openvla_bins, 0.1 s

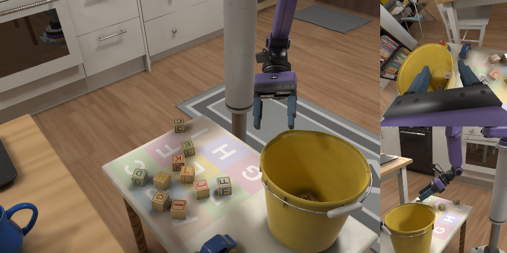R 198 -8 836, -12 95 -29, -92 1 40, 68. Camera 797, -8 -79 -61

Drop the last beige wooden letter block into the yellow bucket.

116 124 144 131 136 136 185
